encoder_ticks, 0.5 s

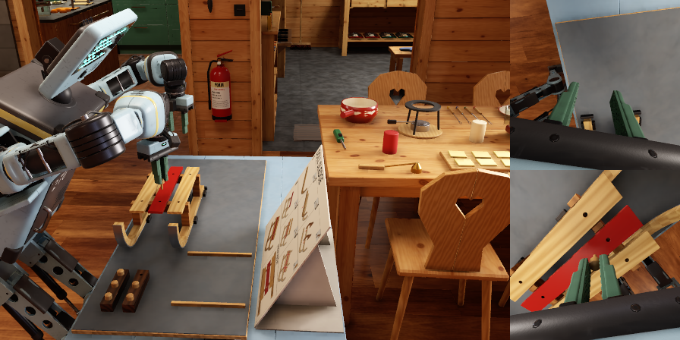R joints 145 24 -98 114 -69 84 -62, 408 -59 165, 0 -1 -100, -52 -86 0, 14. L joints 142 73 -93 128 107 -100 -54, 382 326 168, 0 -1 -100, 94 -34 0, 44. Torso joints 358. Base. Camera 746 -1314 777, -5 91 -42, 100 5 -1
3702,2324,931,3342,1268,3001,1339,14,3667,2877,990,3500,3260,911,1434,44,358,0,0,2048

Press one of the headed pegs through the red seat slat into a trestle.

3663,2077,979,3131,1260,3021,1115,0,3666,2877,989,3501,3259,913,1433,44,359,0,0,2048
